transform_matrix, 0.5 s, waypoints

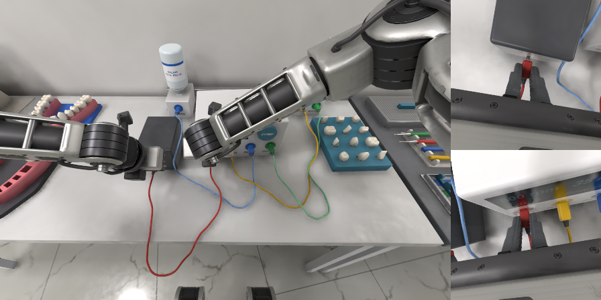R 456 44 61, 55 4 -83, 7 -100 -1, 14. L 406 193 61, 42 0 -91, 0 -100 0, 14. Base. Head 0 50. Camera 115 0 481, 64 0 -77, 0 -100 0
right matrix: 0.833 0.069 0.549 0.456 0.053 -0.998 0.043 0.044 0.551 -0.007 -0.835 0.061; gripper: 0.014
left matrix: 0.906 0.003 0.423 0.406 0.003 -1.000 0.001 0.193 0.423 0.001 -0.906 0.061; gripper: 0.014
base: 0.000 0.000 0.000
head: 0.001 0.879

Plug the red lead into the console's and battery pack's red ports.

right matrix: 0.822 0.065 0.566 0.459 0.049 -0.998 0.044 0.044 0.568 -0.008 -0.823 0.061; gripper: 0.000
left matrix: 0.904 0.003 0.428 0.419 0.001 -1.000 0.004 0.194 0.428 -0.003 -0.904 0.061; gripper: 0.000
